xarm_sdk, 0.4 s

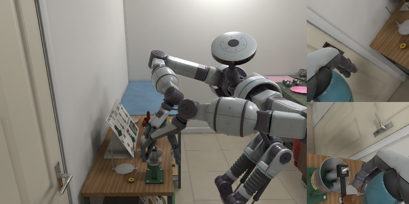R 616 96 1018, 18 -28 -94, 80 60 -3, 38, tips 22 28 153, 34 87 155, 9 87 155. L 634 430 1078, 10 25 -96, -91 42 1, 119, tips 22 13 151, 30 -130 153, 6 -130 155. Base. Camera 791 1395 1683, -13 -93 -33, -99 15 -3
right.set_servo_cartesian([616.1, 96.4, 1017.9, -178.4, 19.1, 127.5])
right.set_gripper_position(275)
right.move_thumb(21.7, 28.3, 153.2)
right.move_index(33.9, 87.2, 154.7)
right.move_middle(8.9, 87.1, 154.6)
left.set_servo_cartesian([633.5, 430.4, 1078.1, 179.3, 15.5, -115.0])
left.set_gripper_position(850)
left.move_thumb(21.8, 13.3, 151.5)
left.move_index(30.1, -130.1, 153.4)
left.move_middle(5.7, -130.4, 154.6)
base.move(0.0, 0.0, 0.0)

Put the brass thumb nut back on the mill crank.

right.set_servo_cartesian([651.8, 117.4, 1048.8, -176.7, 16.6, 139.9])
right.move_thumb(21.7, 27.8, 153.2)
right.move_index(33.8, 87.6, 154.6)
right.move_middle(8.9, 87.9, 154.8)
left.set_servo_cartesian([633.3, 430.4, 1078.4, 179.4, 15.5, -115.0])
left.set_gripper_position(846)
left.move_thumb(21.8, 13.4, 151.4)
left.move_index(30.0, -130.2, 153.5)
left.move_middle(5.8, -129.9, 154.5)
base.move(-0.1, -0.1, 0.0)
